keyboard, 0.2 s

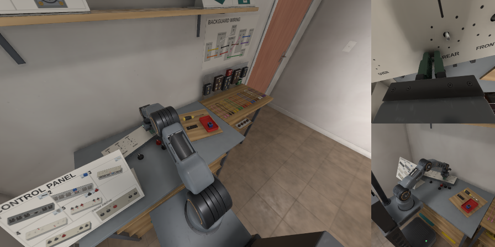R -246 679 603, -1 100 1, 77 0 64, 10. Base. Camera 750, 0 71 71, 100 0 0

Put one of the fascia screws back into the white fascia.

> e25 x10
